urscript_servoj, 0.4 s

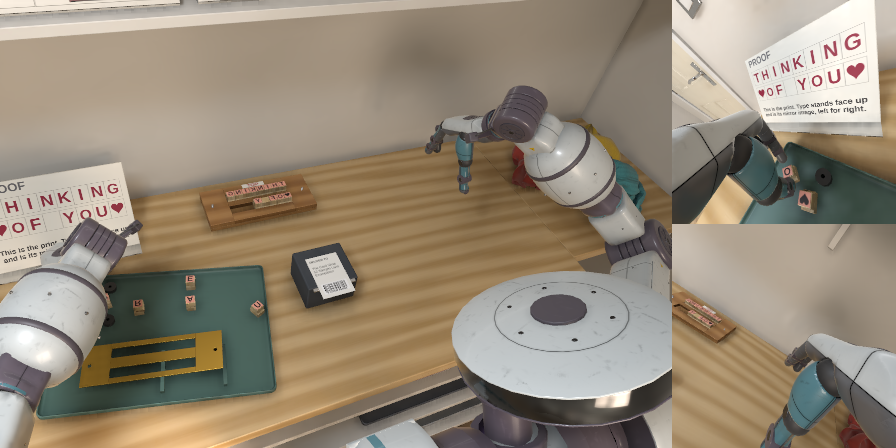R joints 107 55 -40 117 -116 101 -135, 720 -282 245, 0 0 -100, 100 0 0, 119, tips 21 -14 152, 30 130 154, 6 130 155. L joints 137 73 -105 101 56 -74 77, 775 546 46, -1 0 -100, -74 -67 0, 14, tips 21 -34 153, 23 -82 155, 9 -54 93. Torso joints 277. Base. Camera -13 418 1018, 60 -35 -72, -39 -91 12
servoj([1.8655, 0.9635, -0.7022, 2.0366, -2.0288, 1.7684, -2.3499]) # right
rq_move(0) # right
set_thumb([0.021, -0.014, 0.152]) # right
set_index([0.030, 0.130, 0.154]) # right
set_middle([0.006, 0.130, 0.155]) # right
servoj([2.3872, 1.2753, -1.8251, 1.7714, 0.9821, -1.2967, 1.3366]) # left
rq_move(225) # left
set_thumb([0.021, -0.034, 0.153]) # left
set_index([0.023, -0.082, 0.155]) # left
set_middle([0.009, -0.054, 0.093]) # left
set_torso([0.277])
set_base([0.000, 0.000, 0.0000])

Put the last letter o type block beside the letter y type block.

servoj([2.3724, 1.2762, -1.8264, 1.7738, 0.9707, -1.2849, 1.3484]) # left
rq_move(242) # left
set_thumb([0.021, -0.040, 0.153]) # left
set_index([0.023, -0.077, 0.155]) # left
set_base([0.000, 0.000, -0.0001])
